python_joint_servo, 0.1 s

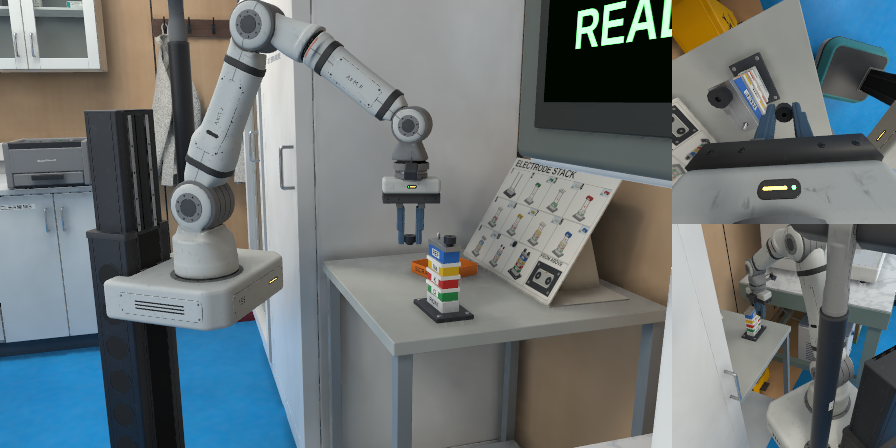R joints -1 18 110 0 53 -106, 532 8 154, -1 0 -100, -95 -30 1, 23. Torso joints 484. Base. Camera 776 -1106 430, -33 92 -21, 94 34 -2
arm.servo_j([-0.019, 0.308, 1.920, -0.005, 0.921, -1.851])
arm.gripper.move(0.023)
torso.move(0.484)
base.move(0.000, 0.000, 0.000)

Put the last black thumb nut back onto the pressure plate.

arm.servo_j([-0.040, 0.313, 1.846, -0.008, 0.987, -2.239])
arm.gripper.move(0.015)
